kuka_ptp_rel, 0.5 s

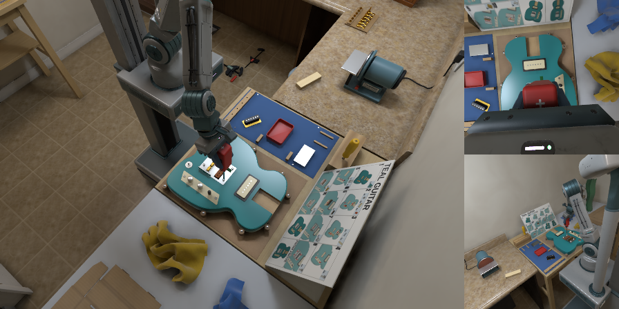R joints -10 23 -50 119 51 39 -73, 493 -222 218, 35 0 -94, -2 -100 0, 42. Torso joints 607. Base. Camera 748 -555 988, -28 41 -87, 82 58 1

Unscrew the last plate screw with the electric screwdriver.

PTP_REL {A1 1.66, A2 1.23, A3 1.82, A4 0.51, A5 2.26, A6 -1.09, A7 -2.18}
GRIP(31.8)
